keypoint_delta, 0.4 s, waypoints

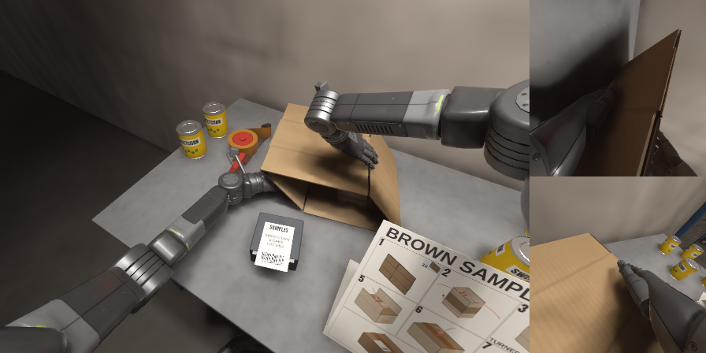R 206 482 492, -11 96 24, 99 9 8, 29, tips 55 104 74, 27 143 98, 5 153 102, -18 145 97, -40 123 85. L 113 516 485, 92 -40 -1, -32 -72 -62, 29, tips 56 -104 74, 27 -143 98, 4 -153 102, -17 -141 103, -39 -121 88. Base. Head 5 47. Camera 623, 0 76 65, 100 0 0

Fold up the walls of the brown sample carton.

R592449471467482513456496513t500500500i500501498m500500499r500500501l500500500 L513462496529565487509571500i500500499m501500500r499497496l499498497 B500500500
